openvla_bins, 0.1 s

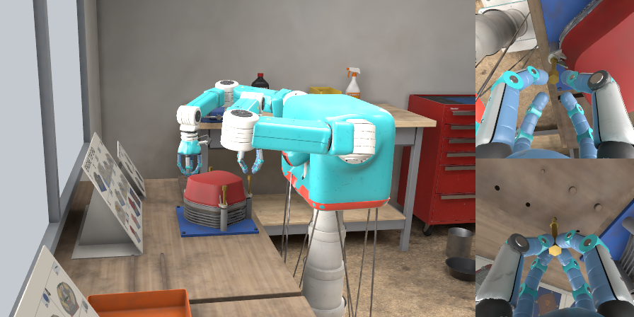R -175 53 1872, -1 96 27, -7 27 -96, 8, tips 0 -10 123, 11 0 123, 0 11 123, -10 0 123. L 39 32 1656, -3 96 26, -69 17 -71, 25, tips 0 19 123, 19 0 123, 0 -20 123, -19 0 123. Base. Camera 1469, 3 -96 -26

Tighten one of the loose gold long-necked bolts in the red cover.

128 123 125 128 115 124 0 128 128 128 128 128 128 128 128 128 128 128 128 128 132 129 129 126 128 50 128 128 128 128 128 128 128 128 128 128 128 128 128 128 128
